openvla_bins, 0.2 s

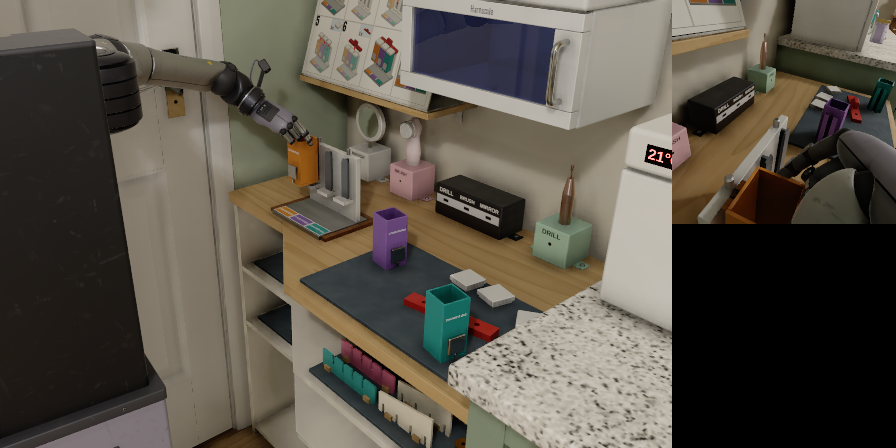R -72 -180 1439, 51 52 69, 61 34 -71, 28, tips 12 11 104, 12 64 105, 5 38 52, -9 36 47. Base. Camera 1365, -1 -90 -43

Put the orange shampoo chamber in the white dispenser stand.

128 130 129 128 128 128 39 128 128 128 128 128 128 128 128 128 128 128 128 128 128 128
